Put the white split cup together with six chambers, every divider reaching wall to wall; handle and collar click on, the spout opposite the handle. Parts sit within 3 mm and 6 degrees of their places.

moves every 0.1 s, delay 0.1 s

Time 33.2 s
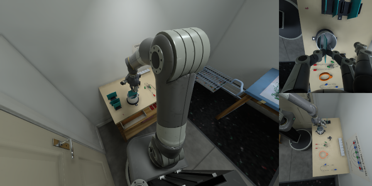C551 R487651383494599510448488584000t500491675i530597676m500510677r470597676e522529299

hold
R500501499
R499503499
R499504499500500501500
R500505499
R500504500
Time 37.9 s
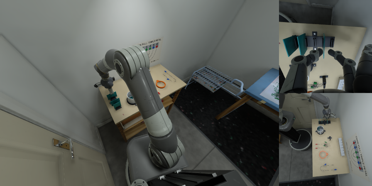C551 R433665391493599510447488584015t500480676i530622660m500518678r470625657e495547320

R501513500
R501515500
R501513499t500504500i500503497m500496500
R500509499500501500500t500505500m500495500
R500504500m500495500
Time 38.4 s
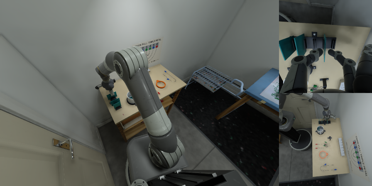C551 R434672390493599510447488584013t500481676i530621660m500517678r470625657e493549322

Rt500505500m500495500
Rt500505500m500495500
Rt500505500m500495500
Rt500505500m500495500
Rt500506497i500503497m500490495r500499501
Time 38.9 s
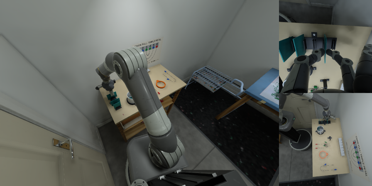C551 R433672391494599510448488584001t500487676i530621661m500511679r470625657e493549322

R500501500t500515492i500500499m500474486r500494506
R500500500t500525485i500496503m500461474r500493506
R500493500t500526485i500494505m500460473r500493506
R500484500t500526485i500495504m500460473r500492506
R500475500i500496503r500492506
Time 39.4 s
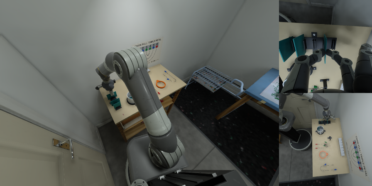C551 R434671391494599510448488584000t500490675i530614666m500509677r470618662e493549322

R501468500r500492506
R502461500i500497502r500492505
R506456500t500525486r500492505
R520465498
R535478497i500499501r500494503
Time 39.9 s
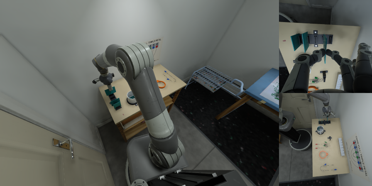C551 R435652391493599510448488584000t500490675i530609670m500509677r470606671e498542316

R544489497
R548496496r500496502
R548500496r500495502
R548501496
R548500496
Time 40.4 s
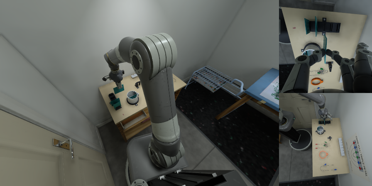C551 R458646389493599511448487584000t500490675i530606671m500509677r470599674e511534307

R547500496r500497501
R543502496
R535505497
R521508499
R509510500
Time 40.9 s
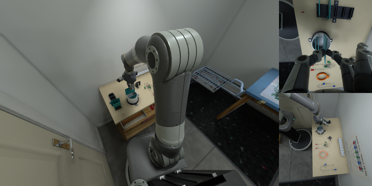C551 R482647387493599510448487584000t500490675i530606672m500509677r470594676e520529301

R502508500
R500504500
hold
hold
R500500500
hold
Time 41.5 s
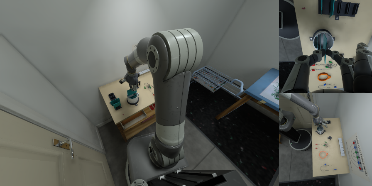C551 R485651386494599510448488584000t500490675i530606672m500509677r470594676e521530302

hold
R500502500
R499504499500501500500
R499504499
R500504500
R500504500
R500504500
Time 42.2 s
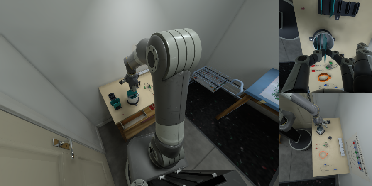C551 R484653386494599510448488585000t500490675i530606672m500509677r470594676e520530303

R500504500
R500504500
hold
hold
hold
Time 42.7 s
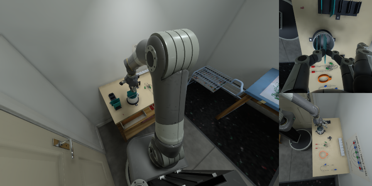C551 R484655386494599510449488585000t500490675i530606672m500509677r470594676e520531304

R500507499
R500515500
R500521500
R500523500
R500519500
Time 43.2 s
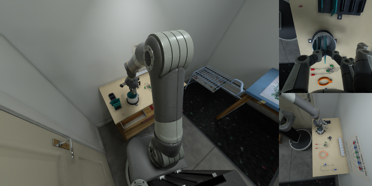C551 R484662386494599510448488585000t500490675i530606672m500509677r470594676e519532307

R501514500t500519490m500468482
R501508499t500507497i500501500m500488495
R500504499t500499500m500501500
Rt500498500m500502500
Rt500497500i500500501m500503500
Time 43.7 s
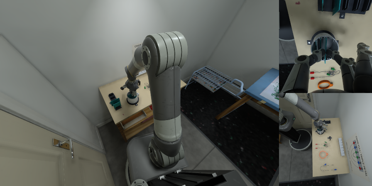C551 R484668386494599510448488585000t500488675i530606671m500511678r470594676e517534310

R500500500t500497499i500498502m500502499
Ri500499501
Rt500498500i500505497m500502500r500507497
R500499500t500495501i500513491m500505501r500516491
R500492500t500495501i500510493m500505501r500517491
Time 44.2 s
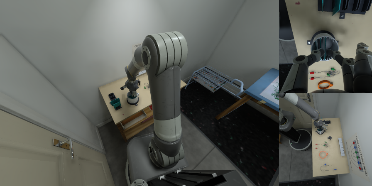C551 R484668386494599510449488585005t500485675i530607671m500513677r470598675e517534310

R497484499i500513490r500516490
R484482494t500497501i500510492r500513491
R468484489i500506495m500501500r500512491
R458491485i500504496r500509493
R453497483
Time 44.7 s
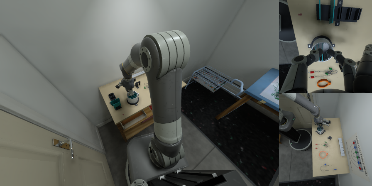C551 R475660383494599510449488585015t500480676i530622659m500518678r470621660e516532306

R452500483500499500500i500502498r500502498
R453501483
R457503484i500503497
R463507487i500505496
R477511492
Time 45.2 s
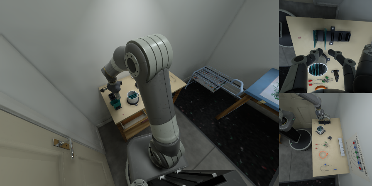C551 R449661373494599510448488585015t500480676i530621660m500518678r470625657e507534305

R491512497
R499508499i500503497
R500504500
R500502500
hold
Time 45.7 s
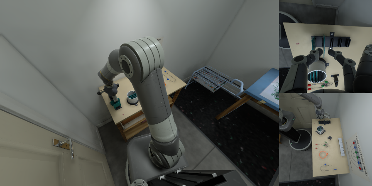C551 R445665372494599510448488584015t500480676i530623659m500518678r470625657e503536307

hold
hold
R501506500
R501513500499499500500
R500515501
R500512501500500500500t500504500i500502498m500495500
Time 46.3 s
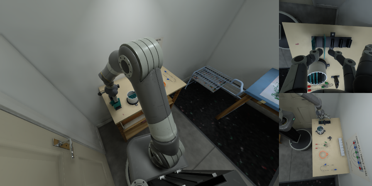C551 R445668372494599509447489584015t500480676i530622659m500518678r470625657e502537309

R500508499t500505500
R500504499t500505500m500494500
Rt500505500i500503497m500494500
Rt500505500m500494500
R500500500t500505500m500494500
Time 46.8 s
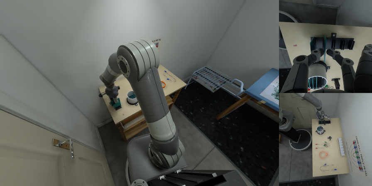C551 R445672372494599509447489584004t500485676i530621660m500512678r470625657e500539311

Rt500501499m500498499
Rt500510495i500502498m500483491r500497503
Rt500520489i500499501m500468481r500493506
R500499500t500528484i500495504m500459472
R500493500i500493506m500460474r500492506
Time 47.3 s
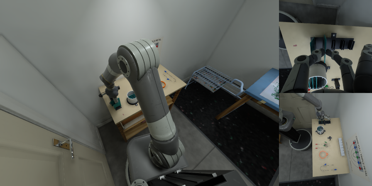C551 R445672372494599509447489584000t500488675i530620662m500508677r470622659e500539311

R501484500t500526486i500492506r500492506
R501475500i500493505r500492506
R500468500r500492505
R501460501i500499501r500492505
R506457503r500492505
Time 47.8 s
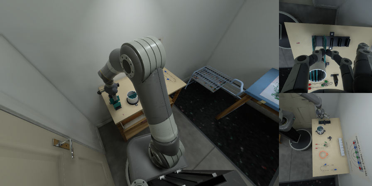C551 R445662372493599510447488584000t500489675i530607671m500508677r470610668e504535306

R519466509r500492505
R533478516r500492504
R541490520
R543498521
R544501521i500499500r500496501
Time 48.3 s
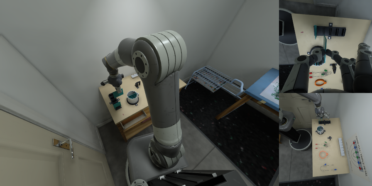C551 R461646379493599510447488584000t500489675i530608670m500508677r470598675e514531301

R543501520
R540502518i500498501
R533505516i500495503
R520508510i500494503
R508510504
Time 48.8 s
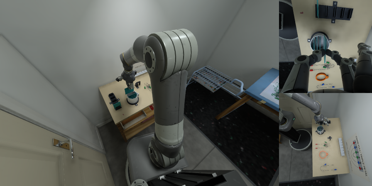C551 R480648389493599509447489584000t500489675i530606671m500508677r470594676e519531303

R502508500500500499500
R500504500i500496502
Ri500495502
hold
hold
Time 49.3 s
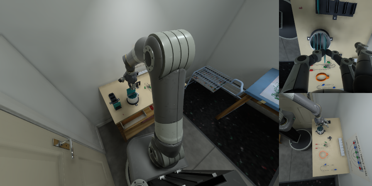C551 R483651390494599509447489584000t500489675i530598675m500508677r470594676e519531305

R499501500i500498501
R499503500
R499504500
R499504500
R500504500
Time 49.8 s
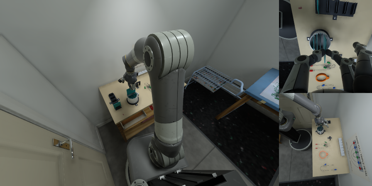C551 R482652390494599509447489584000t500489675i530595676m500508677r470594676e518532306

R500504500
R500504500
R500504500
R500503500
hold
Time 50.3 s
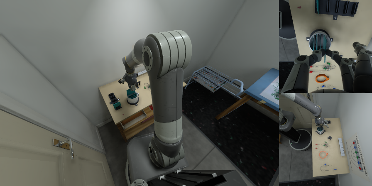C551 R482654390494599509447489584000t500489675i530594676m500508677r470594676e518532307

hold
hold
R500508500
R500515500
R500521500
R500522499
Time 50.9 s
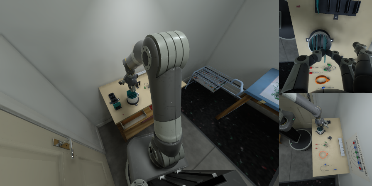C551 R482658390494599509447489584000t500489675i530594677m500508677r470594676e517533309

R500519499
R500514500t500520490m500469482
R500508500t500507497m500489495
R500504500t500499500m500501500
Rt500498500m500502500
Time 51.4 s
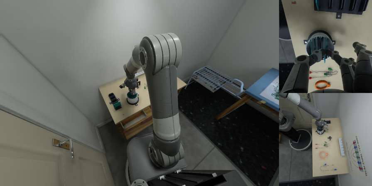C551 R482667390494599509447489584000t500488675i530594677m500508677r470594676e515536313

Rt500497500m500502500
Rt500497500m500502500
Ri500502499m500503500r500502499
Ri500506497r500506498
R500499500t500497500i500516491m500505500r500515492
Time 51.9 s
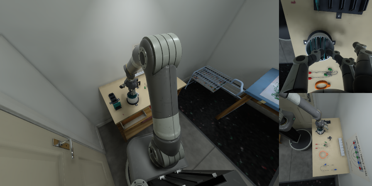C551 R482668390494599509447489584004t500485675i530594676m500512678r470594676e515536314

R500492500t500496500i500517490m500505500r500517491
R498485497i500516490r500516490
R487482488t500497500i500514491r500514490
R475484478i500511492r500512491
R466490471500500500500i500508493m500501500r500509493
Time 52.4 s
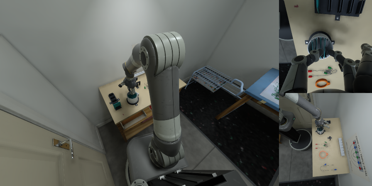C551 R479662388494599509447489584014t500481675i530616664m500518678r470615664e516534309

R463497468i500505496
R462500467500500500500
R462500468r500501499
R466503469
R471508474t500500501
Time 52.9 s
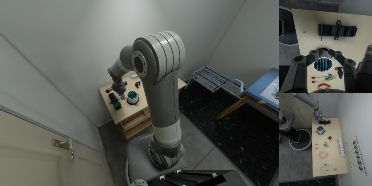C551 R459660370494599510448488584016t500480675i530625657m500519678r470623658e511531301

R482511485
R493512494
R499509499500500501500
R500505500
hold
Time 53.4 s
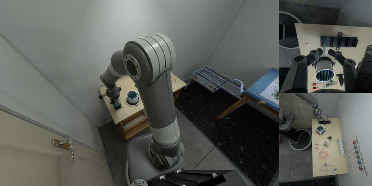C551 R451665363494599510448488584016t500479676i530625657m500519678r470623658e507532301

hold
hold
R501506500
R501513500
R500515500
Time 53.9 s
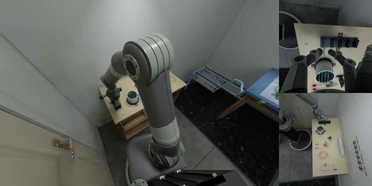C551 R451667363493599510448488584016t500480676i530625657m500519678r470623658e506533302

R500513500t500505500m500496500
R500508500t500506500m500495500
R500504500t500506500
Rt500506500m500495500
Rt500506500m500495500
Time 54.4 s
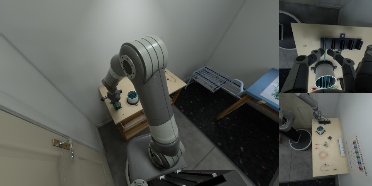C551 R451673363493599510447488584005t500486676i530625657m500514678r470623658e504535305

Rt500506500m500495500
Rt500501500m500498500
Rt500510495i500498501m500484493r500499500
Rt500520489i500495504m500469482r500496503
R500499500t500528483i500493506m500459472r500493506
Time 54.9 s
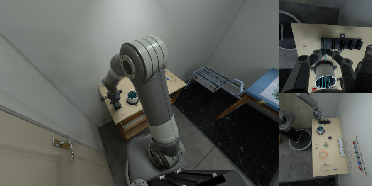C551 R451672363493599510447488584000t500489676i530623658m500510678r470621660e504535305

R500492500i500492506m500460474r500493505
R500484500i500492506m500460474r500494504
R500475500t500526485i500492506r500495503
R501468500i500492505r500492505
R502460502i500492505r500492505
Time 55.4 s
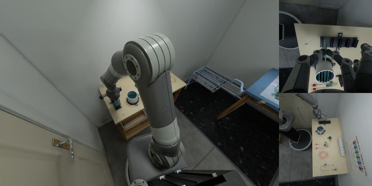C551 R451664363493599510447488584000t500491675i530612667m500510677r470610668e507532301

R505457505i500492505r500492505
R515466516i500492505r500494503
R526480527i500492505
R532492534
R534498536r500496501
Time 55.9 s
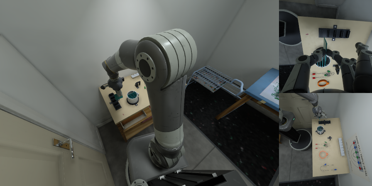C551 R459647371493599510447488584000t500491675i530600674m500510677r470600674e514529295

R534500535
R534501535r500496502
R531502532
R526505527
R516508516
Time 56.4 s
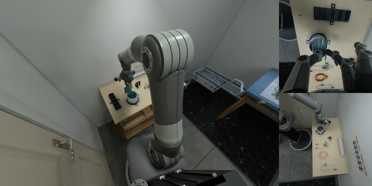C551 R478648391493599509447488584000t500491675i530598675m500510677r470595676e517532305

R506510507
R501507501
R500504500
hold
hold
